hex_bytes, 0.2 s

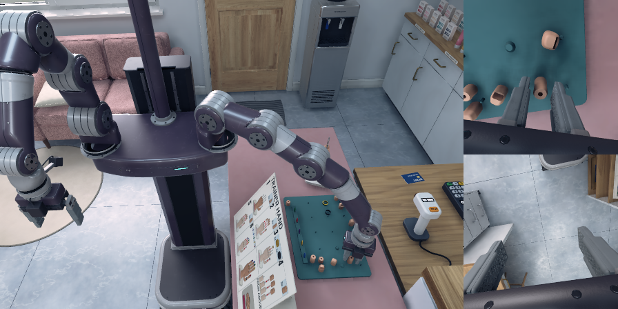R -471 696 471, 0 100 0, 100 0 4, 94. L 397 1063 543, -1 100 0, 94 1 -33, 30. Base. Camera 1105, -2 70 71, 100 3 0

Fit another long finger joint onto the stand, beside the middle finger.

80080080080080080000080680580A800800800AF9800800800
